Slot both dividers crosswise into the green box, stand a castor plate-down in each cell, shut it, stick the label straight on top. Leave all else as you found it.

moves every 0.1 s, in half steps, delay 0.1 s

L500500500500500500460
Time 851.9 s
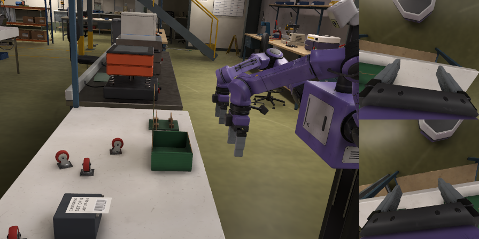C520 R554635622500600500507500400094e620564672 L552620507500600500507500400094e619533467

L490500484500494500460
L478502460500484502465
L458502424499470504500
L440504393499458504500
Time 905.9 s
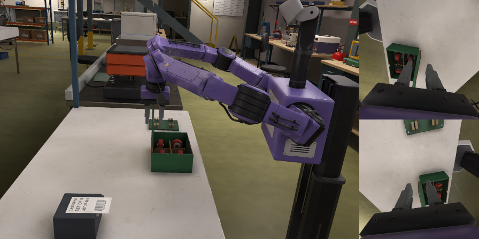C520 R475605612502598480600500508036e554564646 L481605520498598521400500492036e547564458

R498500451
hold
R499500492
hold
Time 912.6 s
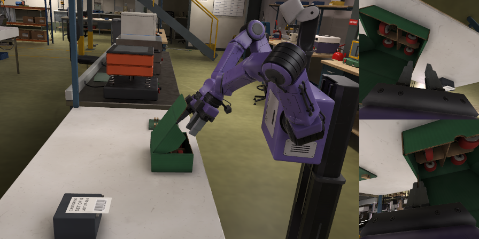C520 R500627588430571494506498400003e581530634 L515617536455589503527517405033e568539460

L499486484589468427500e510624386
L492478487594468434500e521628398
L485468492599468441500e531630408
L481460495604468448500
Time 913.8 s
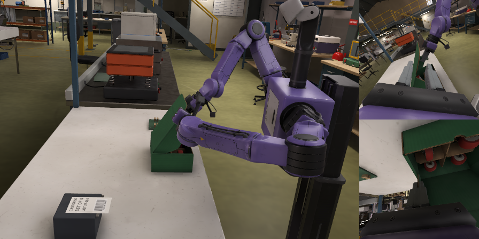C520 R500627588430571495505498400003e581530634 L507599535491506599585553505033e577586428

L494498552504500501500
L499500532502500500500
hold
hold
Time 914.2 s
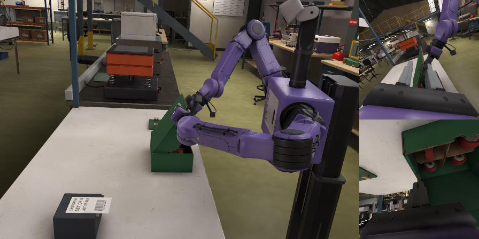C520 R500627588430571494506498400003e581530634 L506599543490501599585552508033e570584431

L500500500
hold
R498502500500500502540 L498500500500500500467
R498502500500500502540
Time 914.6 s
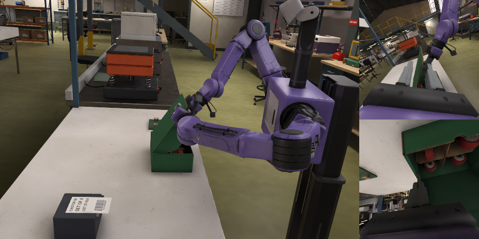C520 R500627588430571495506498400003e581530634 L506599544490500599585552509030e570584431

R498500500500500502540
R500500500500500500524
hold
R500500500
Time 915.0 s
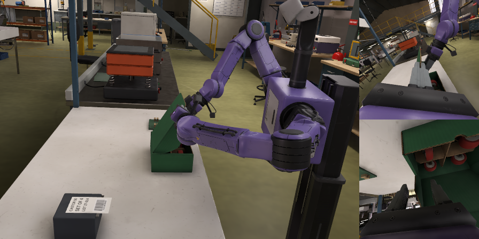C520 R500627588430571494506498400058e581530634 L505598544490500599585553509002e570584431

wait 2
R506492501
R524476502e531488511
R540460504e545488534
R550450506502498498500e552494553
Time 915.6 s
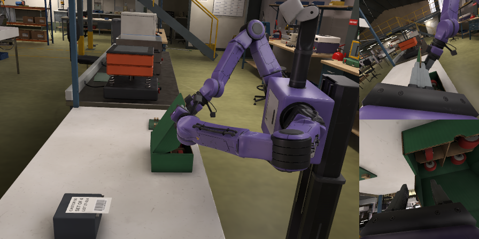C520 R500627588430571494506498400058e582529635 L505598544490500599585553509002e570584431

R545454511507490495500e542510580 L506506501498500510500
R534468526517472484500e527538612 L518516503496500536500
R524484542528450474500e505576643 L532528503493500566500
R516494561542432466500e497598645 L542540505489500591500
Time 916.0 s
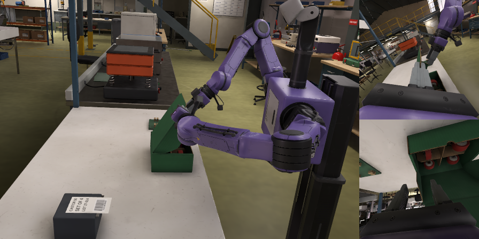C520 R508619590432573493510501401058e589530646 L506599544490500599582557508002e570585431

R511500571554418466500e497592617 L542550505489500608500
R508500574561410471500e500572577 L538558504488502613500
R506500566562412480500e501548547 L534562503487502615500
R504496551553422488500 L526564502487500615500
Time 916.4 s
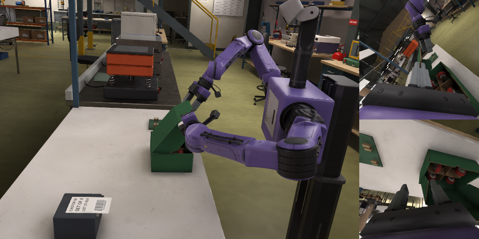C520 R511618600450586490551520416058e590544666 L513606545489500599540591504002e574589429

R503496533544436493500 L518564501487500615500
R502490511533444495500 L510564500485500615500
R502486476531444497500 L504562501486500613500
R503480430531438499500 L496556499487500605500
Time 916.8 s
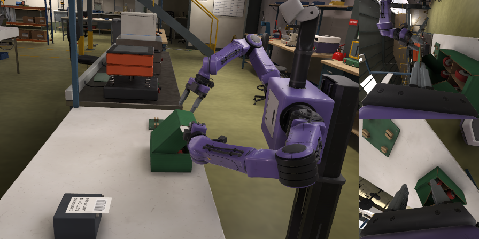C520 R512617607458591495580534451058e590548670 L517616545490500599477597498002e574594428

R506474388530434501500e443462428 L494546499490500588500
R509474360528440501500e434458408 L494528499493500556500
R508476347522450502500
R507482343516460503500
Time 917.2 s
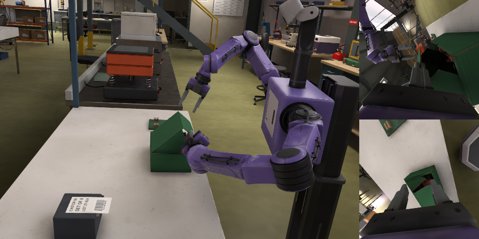C520 R512613593460592496591539487058e582543661 L516624545490500599432573493002e573596429

R507490343510470504500
R504502349
R500518364502492502500
R493534395
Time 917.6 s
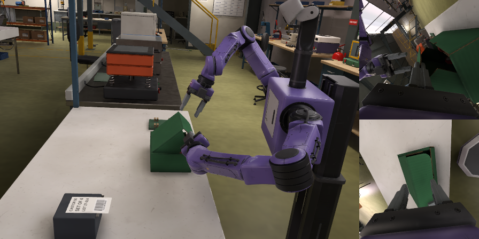C520 R513611567460592496591540509058e573537641 L516625545490500599430571492002e572597429

R487544429
R482550463
R482544485
R486530496498500500500
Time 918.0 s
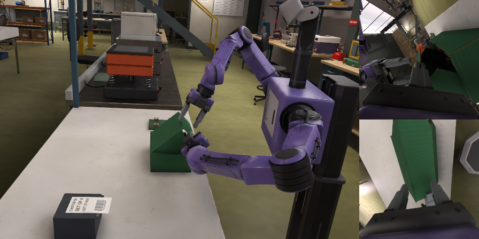C520 R512616554460592497591540510058e567538626 L516625545490500599430571493002e572597429

hold
hold
hold
L502498500500500502520
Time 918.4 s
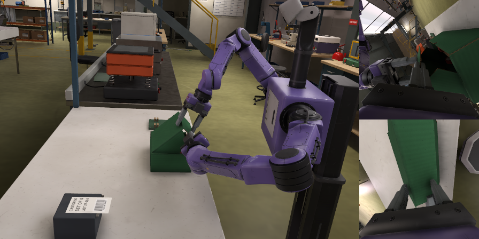C520 R510621552460592496591540510058e565539625 L516625545490500599430571493002e572597429

L505496497
L507494479
L507496457
L494498436492504501500
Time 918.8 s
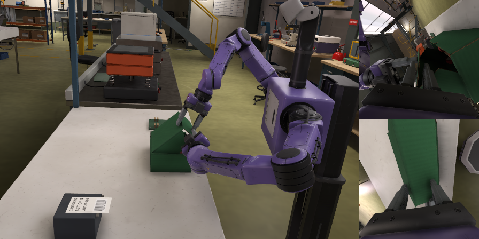C520 R510621553460592496591540510058e565539625 L517624544490500599430571492022e573596429

L473502427482510501500
L431504440461522504500
L391508460444532509500
R498502500 L358512487426538516500e360454575
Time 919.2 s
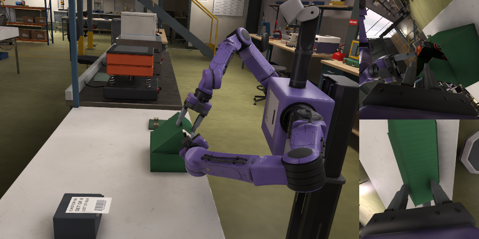C520 R510621552460592496591540510058e565539625 L514624534494508599428569490022e578594427

L345520509417540525500e338442610
L347534530409542536500
L357548546407542548500
L377562561410540558500
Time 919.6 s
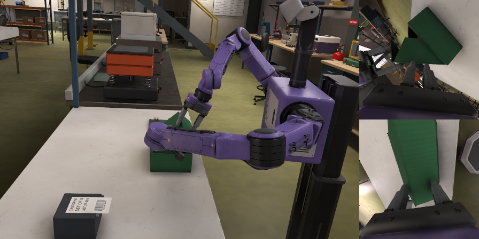C520 R510621552460592496591540510058e565539625 L493626532511543590420557482022e554586442

L400572569419538564500
L428570567436532559500
L454562557454524549500
L483552544475514532500
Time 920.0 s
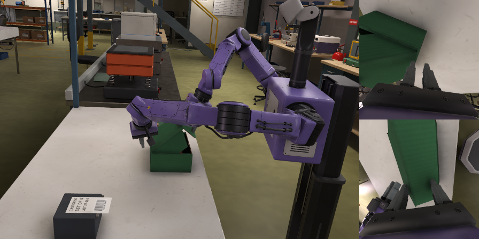C520 R510621552460592496591540510058e565539625 L473638543506585552402515485022e538577467

L505544533
L513532520
hold
L503508505500500500500
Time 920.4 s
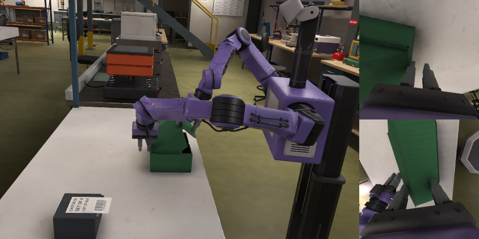C520 R510621552460592496591540510058e565539625 L471644548496591542400500490022e536576473

hold
hold
L500500500
R494512499499500506500
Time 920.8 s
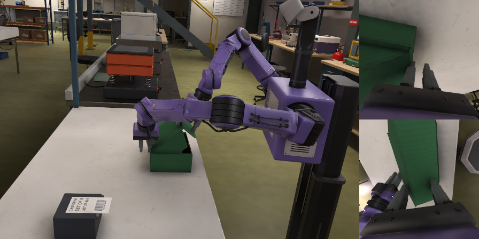C520 R510621552460592496591540510058e565539625 L472646549496591542400500490022e536576473

R488530498498502514500 L502500498
R484548497497502518500e496504477
R482562497499502518500e490508472
R486564498498502522500
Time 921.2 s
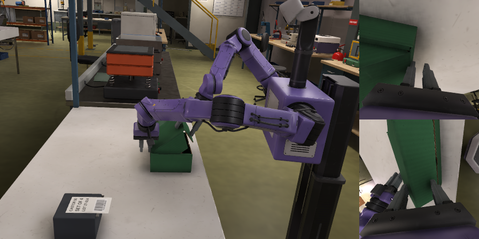C520 R508625552454589495588546508058e565539623 L472646549496591542400500491022e536576473

R496562499499502532500
R504548499497500534500
R506532499498498526500
hold
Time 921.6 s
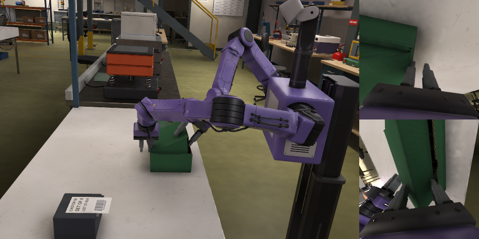C520 R508634552440580495580560507059e566538616 L472646549496591542400500490022e536576473

R500506500499500504500
hold
hold
R502504502502500478505e480516525
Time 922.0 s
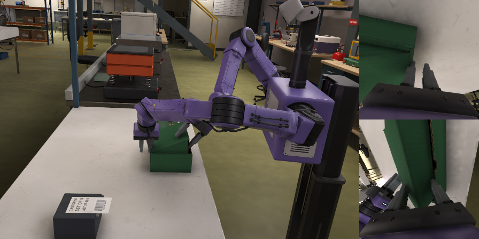C520 R508636552438578494578563507059e567537613 L472646549496591542400500491022e536576473

R504508501505500456500
R506510501506500436500
R510512502506500428500e436572546
R510514502506500424500
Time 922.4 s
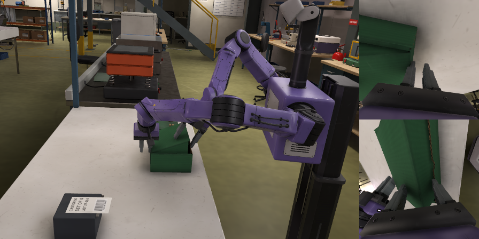C520 R509636552457590497590544508065e563541618 L472646549496591542400500490022e536576473

R510516500507500422500
R508524499506498428500
R508528499504498438500
R506524499503498458500
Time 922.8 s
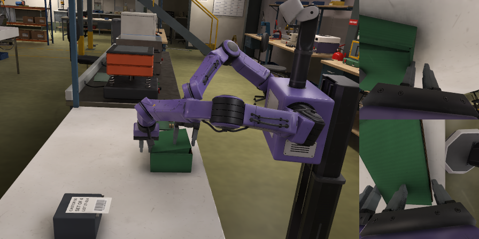C520 R510639552496600500600504509064e553553621 L472646549496591542400500491022e536576473

hold
hold
hold
R502502498500500498500
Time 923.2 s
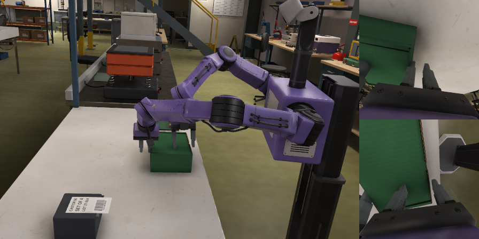C520 R510641552510600501599490509065e550560618 L472646549496591542400500491022e536576473

hold
hold
hold
R493476505498500500500 L494476487497500504500
R481452515494500499500 L485452469495498507500
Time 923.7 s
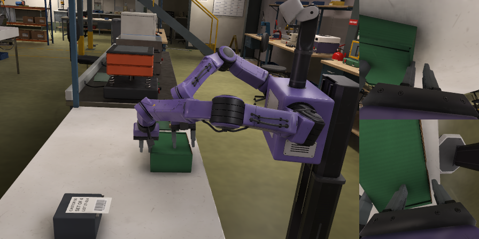C520 R510641552510600501599490509064e550560618 L472646549496591542400500491022e536576473

R449436538488500502500e505494545 L477438429489496518500e525466457
R421440560481500505500e500508563 L474442395485494528500
R396450580477500506500e495524570 L476460362480494537500
R382454588472502508500e493532566 L477476344477492541500
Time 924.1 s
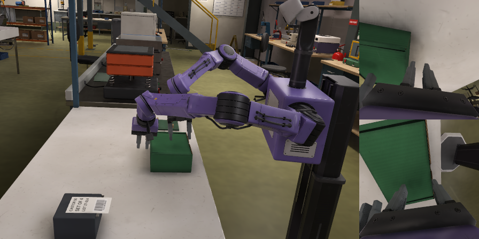C520 R506634556509600497599491509064e550559623 L469639543490592539401494489022e539572467

R380454590472502508500e493534554 L482490335475492543500
R387450585472502508500e492536539 L484496333475490543500
R407454572477502506500 L488498334477490545500
R428462555483502505500 L488498334477490545500
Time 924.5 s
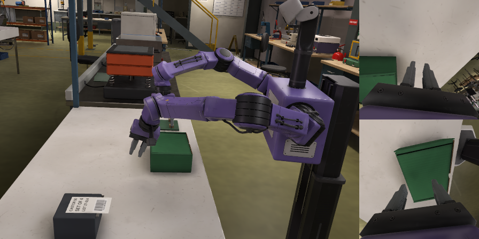C520 R488626570506598482599496510064e549564633 L465635518468591527405470487022e550568451

R458478532 L488500334477490545500e587534415
R479488515 L488500334477490545500e588548421
L488500334477490545500e589562427
L490498334477490545500
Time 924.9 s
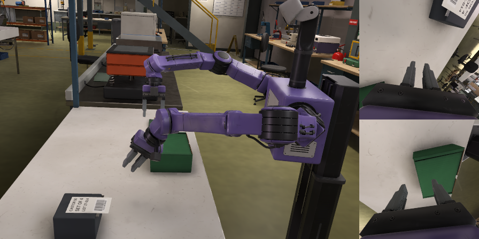C520 R476621579503596473600499509064e548567634 L463635491444582513417446488022e564573437

R500500500 L492498339477490545500
L494500347479490543500
L494498371482492538500
L496500400485494528500
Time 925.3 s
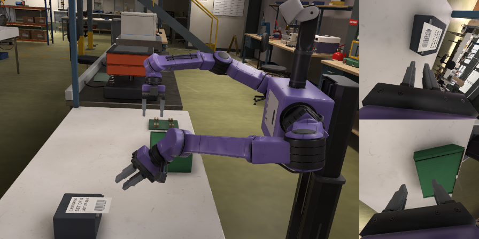C520 R476620579503596473600500509064e548567633 L461635461423564499436423492022e579584427

L497498441
L499500471495498507500
hold
hold
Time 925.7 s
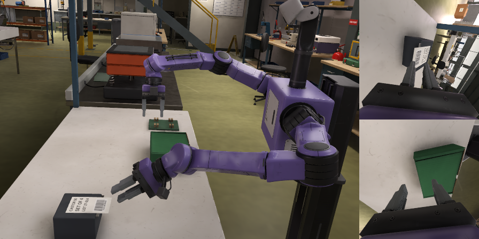C520 R476620579503596473600500509064e548567633 L461635448416554494447416496022e585589425

hold
R500500500498500500460 L480510499500502502530
R500500500498500500460 L462522500
R500500500500500500460 L446532497500502500500
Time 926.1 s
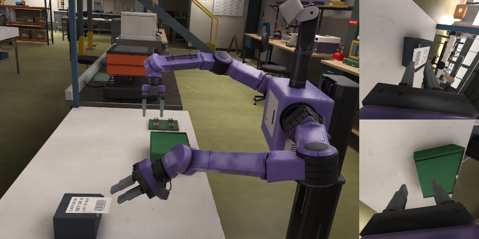C520 R476620579503596473600500509063e548567633 L461635448416553493447415496026e584589425

R500500500500500500477 L446534497
R500500500 L462522498
hold
L496502501
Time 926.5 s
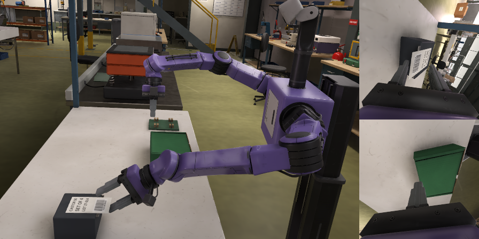C520 R476621579503596472600500509000e548567634 L452640447416553494447415496052e575584429

hold
hold
L500500500
hold
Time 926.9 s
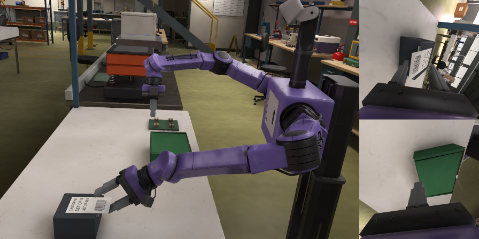C520 R476620579503596472600500509000e548567634 L451641447416553494447415496052e574584429

hold
L500500500500500500460
L500500500500500500460
L500498500500500500460
hold
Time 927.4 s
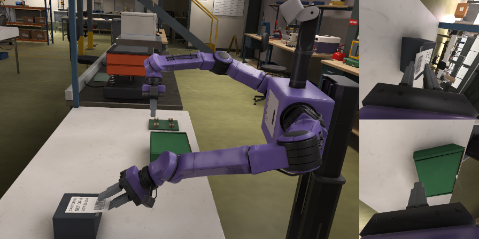C520 R476620579503596472600500509000e548567634 L452640447416554494447416496012e575584429

hold
L498504500
L498502500
L498486500
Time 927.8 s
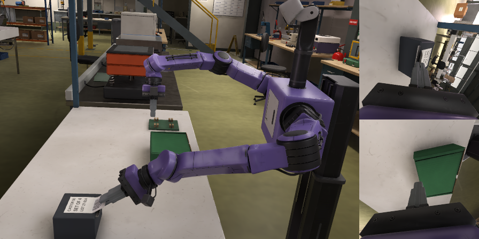C520 R476620579503596472600500509000e548567634 L451640447416553494447415496000e574584429

L498468500
L496448501
L496436501
L497422504
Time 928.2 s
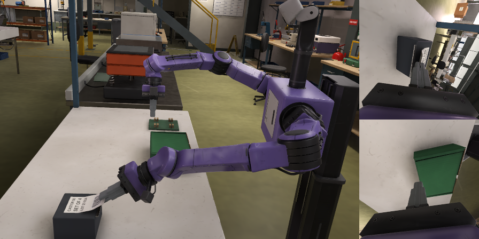C520 R476620579503596472600500509000e548567634 L451636447416554494447416496000e575583429

L498416510
L507424532
L519444560
L535468595e507500497
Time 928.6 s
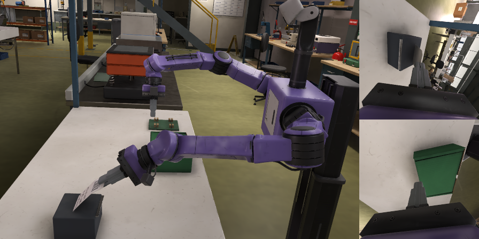C520 R476620579503596472600500509000e548567634 L451624449416553494447415496000e576580429

L548486619
L555498635
L559500639
L558502641
